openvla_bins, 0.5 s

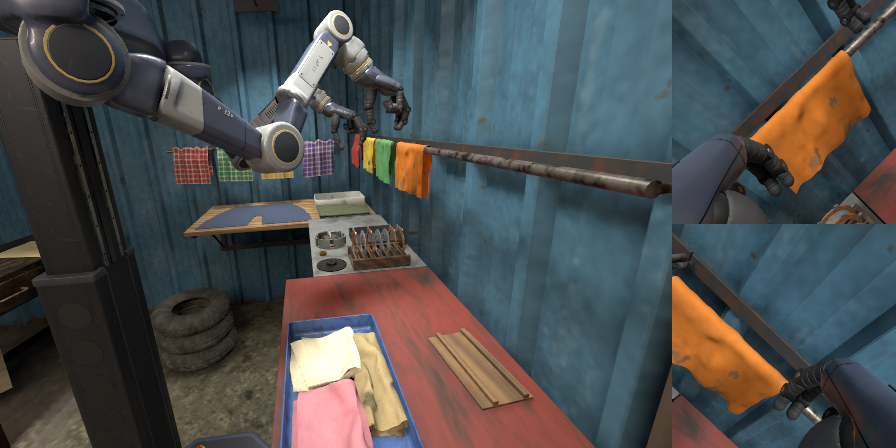R 125 -242 796, 13 94 31, 95 -20 22, 46, tips 15 17 124, 24 77 126, 6 77 125, -10 40 66, -21 39 59. L 48 -253 1011, 24 94 25, -96 20 19, 45, tips 15 -17 124, 24 -77 125, 6 -77 125, -10 -40 66, -21 -39 60. Base. Camera 1290, -5 -96 -29

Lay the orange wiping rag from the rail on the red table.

152 116 135 127 131 134 121 128 128 128 128 128 128 128 128 128 128 128 128 128 128 128 172 86 123 129 112 141 120 128 128 128 128 128 128 128 128 128 128 128 128 128 128 128 128 128 128
